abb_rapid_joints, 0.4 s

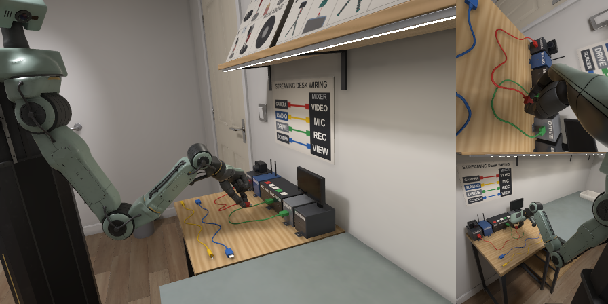R joints -33 16 113 22 -88 -64, 530 369 71, 47 5 -88, -9 100 1, 5, tips 19 39 149, 21 73 150, 8 54 76, -13 52 68. Torso joints 556. Base. Camera 939 -498 504, -45 86 -24, 89 44 -10
MoveAbsJ [-32.5,16.4,113.4,21.6,-88.3,-64.4], vmax, fine, tool0;
g_MoveTo 5.3;
Set_thumb [18.8,39.1,148.9];
Set_index [21.5,73.2,150.5];
Set_middle [8.1,53.7,75.8];
Set_ring [-13.3,51.5,68.0];
Set_torso [556.5];
Set_base [0.0,0.0,0.0];

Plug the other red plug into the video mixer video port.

MoveAbsJ [-31.8,24.2,100.3,36.8,-93.8,-83.8], vmax, fine, tool0;
g_MoveTo 0.0;
Set_thumb [20.9,56.8,143.1];
Set_index [24.0,56.4,144.7];
Set_middle [8.1,53.7,76.1];
Set_ring [-13.3,51.2,68.6];
Set_base [0.1,0.0,0.0];
